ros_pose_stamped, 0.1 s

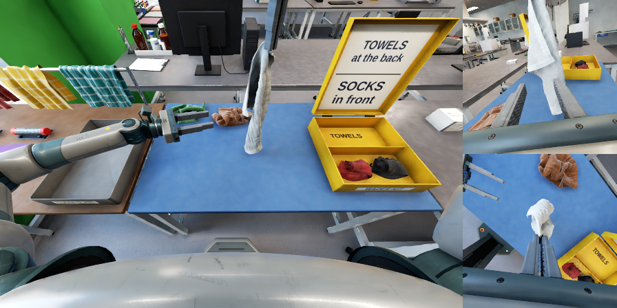R 616 -106 486, 0 0 -100, 60 -80 0, 5. L 583 92 245, 35 -93 -11, -93 -36 0, 56. Base. Head 0 54. Camera 129 2 654, 58 0 -81, 0 -100 0
right_pose: {position: {x: 0.6157, y: -0.1057, z: 0.4859}, orientation: {x: 0.948, y: 0.318, z: -0.002, w: 0.001}}
right_gripper: {position: 0.0049}
left_pose: {position: {x: 0.5831, y: 0.0924, z: 0.2453}, orientation: {x: 0.614, y: -0.424, z: 0.549, w: 0.377}}
left_gripper: {position: 0.0562}
base: {forward: 0.0000, left: 0.0000, turn_left: 0.000}
head: {pan: 0.000, tilt: 0.949}

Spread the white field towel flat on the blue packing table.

right_pose: {position: {x: 0.6151, y: -0.1063, z: 0.4859}, orientation: {x: 0.967, y: 0.256, z: -0.002, w: 0.001}}
right_gripper: {position: 0.0040}
left_pose: {position: {x: 0.5777, y: 0.0752, z: 0.2511}, orientation: {x: 0.623, y: -0.405, z: 0.560, w: 0.366}}
base: {forward: 0.0001, left: -0.0002, turn_left: 0.000}
